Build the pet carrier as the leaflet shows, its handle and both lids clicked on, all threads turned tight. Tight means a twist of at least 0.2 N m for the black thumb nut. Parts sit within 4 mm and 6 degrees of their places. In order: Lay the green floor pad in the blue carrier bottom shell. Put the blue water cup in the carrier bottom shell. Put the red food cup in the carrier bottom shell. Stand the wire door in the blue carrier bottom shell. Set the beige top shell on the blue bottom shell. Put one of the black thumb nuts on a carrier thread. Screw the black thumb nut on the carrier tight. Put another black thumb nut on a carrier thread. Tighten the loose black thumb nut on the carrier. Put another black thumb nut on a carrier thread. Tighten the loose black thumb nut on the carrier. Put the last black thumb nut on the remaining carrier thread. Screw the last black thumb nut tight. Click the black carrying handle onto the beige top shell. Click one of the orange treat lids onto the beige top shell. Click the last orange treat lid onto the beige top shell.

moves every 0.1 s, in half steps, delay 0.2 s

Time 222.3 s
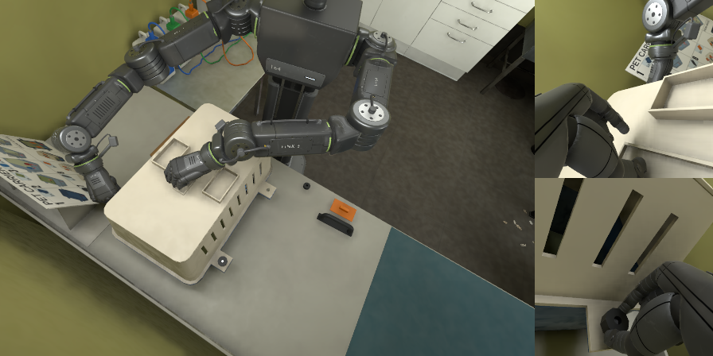C563 R416688322516599498540492409010t513524604i513555605m506537553r492535549l482534544e429642408 L463652322471595491590531531017t513481604i513439605m505464562r492466555l482468550e570616346

R502500500500548500500
R502500500500552498500e473494552
R502500500500552498500
R500500498498552498500t506531486r500501499
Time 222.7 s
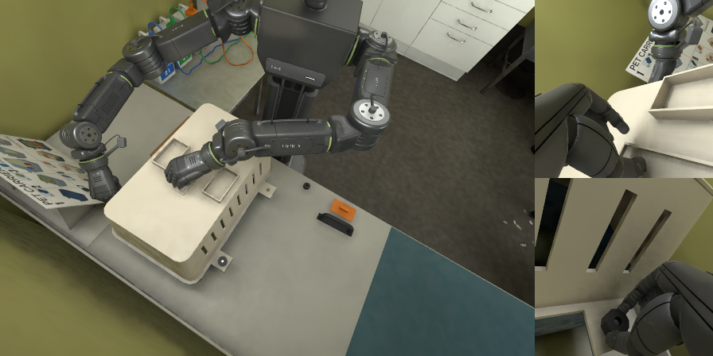C563 R416688322514599495518493402010t510524604i513555605m506538553r492535548l482535543e425643417 L463652322471595490590531531017t513481605i513439605m505464562r492466555l482468550e570616346

R500500498498552500500
R502500498498550500500
R502500498500544500500 Lt500516500
R500500498500530500500
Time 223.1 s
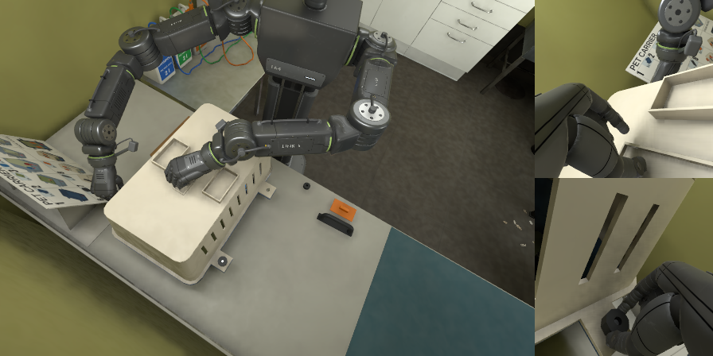C563 R416688322512599490485492401010t510524604i513555605m506538553r492536547l482535543e422641422 L463652322471595490590531531016t513481605i513439605m505464562r492466555l482468550e570616346

Rt508531486i505470486
hold
hold
hold
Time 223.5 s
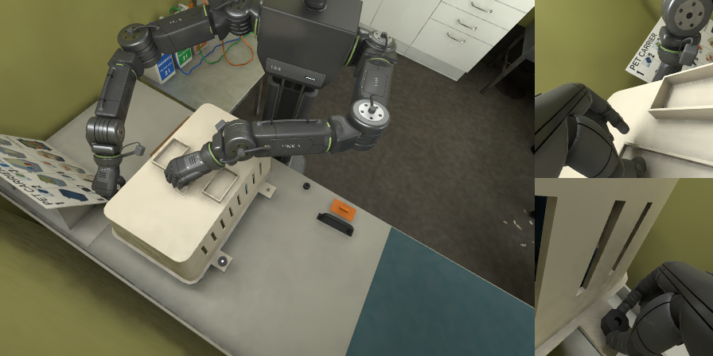C563 R416688322511599489476492403010t511524604i514555605m506538553r492536547l482535543e422640423 L463652322471595491590531531017t513481604i513439605m505464562r492466555l482468550e570616346

R502500498498498498500t505525490i503477490
R500500500500490498500t502509498i501492498
R500502500500472498500t500499500i499500500
R500502498500452500500i498501500
